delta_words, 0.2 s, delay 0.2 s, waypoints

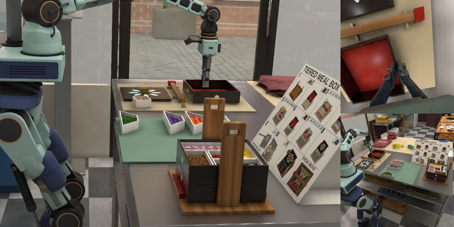R 170 527 2278, 0 100 0, -19 -1 98, 5. Base. Camera 578, 1 28 96, 100 -5 0

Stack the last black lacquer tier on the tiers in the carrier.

R up 42 tipaway 0 close 5 B500501500
